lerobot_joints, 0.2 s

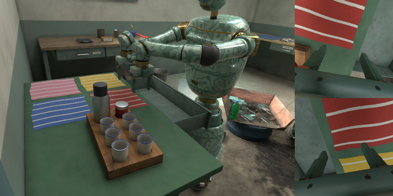R joints 77 16 -52 75 114 -142 11, 589 -123 897, -1 2 -100, 100 1 -1, 77. L joints 99 13 -90 68 122 -108 1, 587 60 894, -1 0 -100, -100 -2 1, 76. Torso joints 251. Base. Camera 1018 842 1297, -46 -76 -45, -87 49 6
{"right_j1.pos": 77.4, "right_j2.pos": 15.8, "right_j3.pos": -52.3, "right_j4.pos": 75.0, "right_j5.pos": 114.3, "right_j6.pos": -142.4, "right_j7.pos": 10.8, "right_grip.pos": 70, "left_j1.pos": 98.5, "left_j2.pos": 12.8, "left_j3.pos": -89.9, "left_j4.pos": 68.4, "left_j5.pos": 122.4, "left_j6.pos": -107.7, "left_j7.pos": 1.0, "left_grip.pos": 69, "t1.pos": 250.6, "forward.pos": 0.0, "left.pos": 0.0, "turn_left.pos": 0.0}

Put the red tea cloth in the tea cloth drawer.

{"right_j1.pos": 77.3, "right_j2.pos": 15.8, "right_j3.pos": -52.3, "right_j4.pos": 75.0, "right_j5.pos": 114.2, "right_j6.pos": -142.4, "right_j7.pos": 10.7, "right_grip.pos": 70, "left_j1.pos": 98.5, "left_j2.pos": 12.7, "left_j3.pos": -89.9, "left_j4.pos": 68.3, "left_j5.pos": 122.4, "left_j6.pos": -107.7, "left_j7.pos": 0.9, "left_grip.pos": 69, "t1.pos": 250.6, "forward.pos": 12.2, "left.pos": -2.7, "turn_left.pos": 0.0}
